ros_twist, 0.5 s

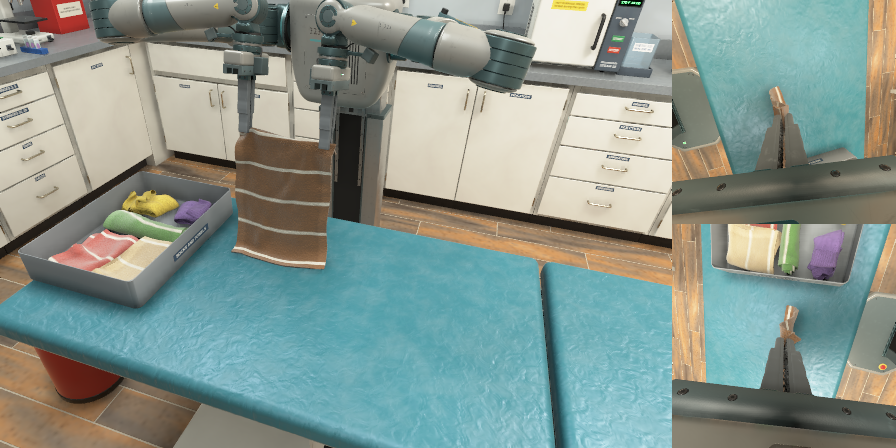R 484 -100 331, 24 0 -97, -97 -1 -24, 3. L 483 101 321, 24 0 -97, 97 0 24, 4. Base. Camera 1352 409 724, -79 -25 -56, -32 95 3

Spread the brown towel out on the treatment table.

right_twist: {linear: {x: -0.078, y: 0.006, z: 0.087}, angular: {x: 0.00, y: 0.24, z: -0.01}}
right_gripper: {position: 0.001}
left_twist: {linear: {x: -0.078, y: 0.008, z: 0.087}, angular: {x: 0.00, y: 0.23, z: 0.00}}
left_gripper: {position: 0.003}
cmd_vel: {linear: {x: 0.000, y: 0.000}, angular: {z: 0.000}}
